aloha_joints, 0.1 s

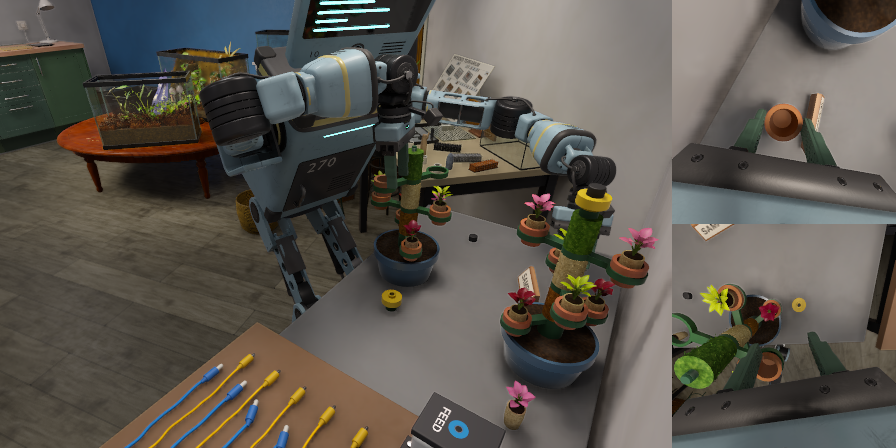R joints 148 27 -89 112 111 -90 -122, 424 -63 1021, 9 5 -99, 47 -88 0, 63. L joints 120 36 -96 63 -79 65 -30, 690 254 813, 20 -28 -94, -81 -58 0, 48. Torso joints 331. Base. Camera 1002 -637 1373, -71 50 -50, 59 81 -2
[2.088, 0.628, -1.672, 1.100, -1.372, 1.135, -0.526, 0.43, 2.576, 0.474, -1.548, 1.952, 1.937, -1.571, -2.133, 0.57, 0.331, 0.000, 0.000, 0.000]

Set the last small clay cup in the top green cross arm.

[2.146, 0.671, -1.649, 1.206, -1.336, 1.223, -0.614, 0.42, 2.535, 0.523, -1.576, 1.908, 1.794, -1.514, -2.206, 0.57, 0.332, 0.000, 0.000, 0.000]
